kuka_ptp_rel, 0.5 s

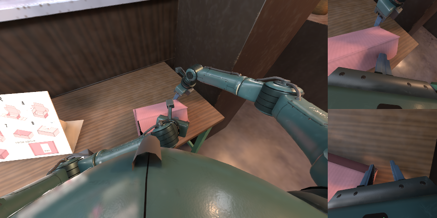R joints 66 25 -84 60 75 -56 -7, 614 -138 852, 26 22 -94, 67 -74 1, 43. L joints 30 9 -71 111 -7 -81 53, 407 -87 922, 68 -30 -67, -40 -92 0, 0. Torso joints 467. Base. Head -5 52. Camera 104 -7 1388, 62 -6 -78, -9 -100 0

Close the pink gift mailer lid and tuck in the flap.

R: PTP_REL {A1 0.10, A2 0.08, A3 0.02, A4 0.16, A5 0.02, A6 -0.13, A7 0.08}
R: GRIP(43.5)
L: PTP_REL {A1 -1.98, A2 0.90, A3 -2.71, A4 -3.68, A5 -3.11, A6 4.73, A7 3.15}
SET_torso({t1 -1.3})
